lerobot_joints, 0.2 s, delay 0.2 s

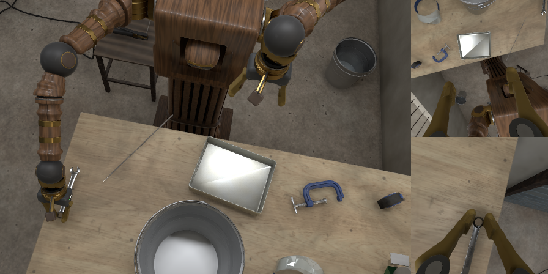R joints 105 25 30 57 -49 -34 14, 684 -338 59, 41 1 -91, 1 -100 0, 17. L joints 166 10 33 71 -16 -101 28, 404 150 524, 0 0 -100, 0 -100 0, 100. Torso joints 477. Camera 853 29 1253, -40 3 -92, -16 98 10
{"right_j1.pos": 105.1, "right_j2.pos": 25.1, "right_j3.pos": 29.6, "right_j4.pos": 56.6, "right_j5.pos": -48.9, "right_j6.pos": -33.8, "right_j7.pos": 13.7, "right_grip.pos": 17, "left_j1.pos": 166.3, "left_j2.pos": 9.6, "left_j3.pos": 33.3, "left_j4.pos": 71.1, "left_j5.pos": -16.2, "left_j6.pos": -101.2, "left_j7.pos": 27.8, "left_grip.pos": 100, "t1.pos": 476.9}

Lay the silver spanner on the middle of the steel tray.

{"right_j1.pos": 113.1, "right_j2.pos": 20.9, "right_j3.pos": 27.6, "right_j4.pos": 73.3, "right_j5.pos": -52.6, "right_j6.pos": -27.7, "right_j7.pos": 16.8, "right_grip.pos": 0, "left_j1.pos": 166.4, "left_j2.pos": 9.6, "left_j3.pos": 33.3, "left_j4.pos": 71.2, "left_j5.pos": -16.2, "left_j6.pos": -101.2, "left_j7.pos": 27.8, "left_grip.pos": 100, "t1.pos": 477.1}
